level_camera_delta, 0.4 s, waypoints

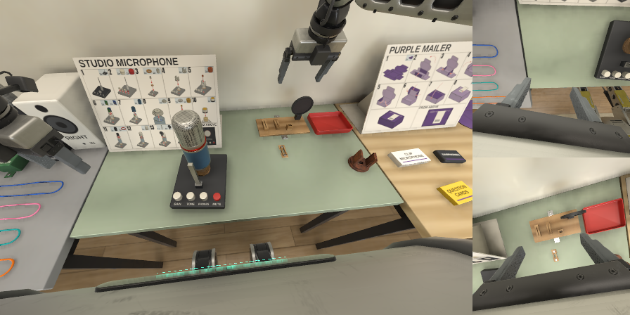R 190 247 464, -3 96 27, 100 1 8, 106. L -368 285 180, 0 100 0, 99 0 -16, 76. Base. Head -6 55. Camera 476, 0 82 57, 100 0 0

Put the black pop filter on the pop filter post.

R573599561499497499500 L500500500
